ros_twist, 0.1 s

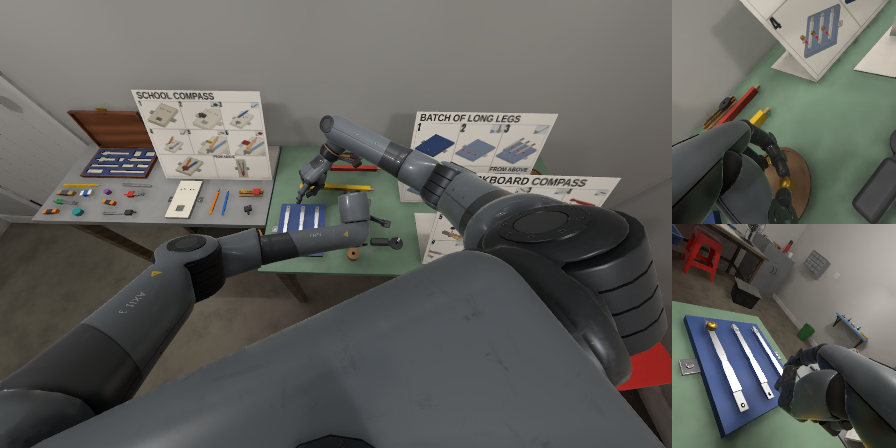R 569 -142 65, -3 15 -99, -15 98 16, 0, tips 35 77 94, 30 110 120, 6 40 65, -13 38 59. L 417 -249 32, -9 8 -99, -77 63 12, 3, tips 17 -32 107, 25 -58 109, 6 -44 64, -13 -42 57. Base. Head -24 61. Camera 110 -27 696, 44 -19 -88, -40 -92 0

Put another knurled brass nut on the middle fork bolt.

right_twist: {linear: {x: 0.000, y: 0.000, z: 0.000}, angular: {x: 0.00, y: 0.00, z: 0.00}}
right_gripper: {position: 0.000}
right_thumb: {thumb_x: 0.000, thumb_y: 0.000, thumb_z: 0.000}
right_index: {index_x: 0.000, index_y: 0.000, index_z: 0.000}
right_middle: {middle_x: 0.000, middle_y: 0.000, middle_z: 0.000}
right_ring: {ring_x: 0.000, ring_y: 0.000, ring_z: 0.000}
left_twist: {linear: {x: -0.033, y: 0.147, z: 0.087}, angular: {x: -0.29, y: -0.31, z: -0.23}}
left_gripper: {position: 0.000}
left_thumb: {thumb_x: 0.000, thumb_y: 0.000, thumb_z: 0.000}
left_index: {index_x: 0.000, index_y: 0.000, index_z: 0.000}
left_middle: {middle_x: 0.000, middle_y: 0.000, middle_z: 0.000}
left_ring: {ring_x: 0.000, ring_y: 0.000, ring_z: 0.000}
cmd_vel: {linear: {x: 0.000, y: 0.000}, angular: {z: 0.00}}
head: {pan: 0.00, tilt: 0.00}
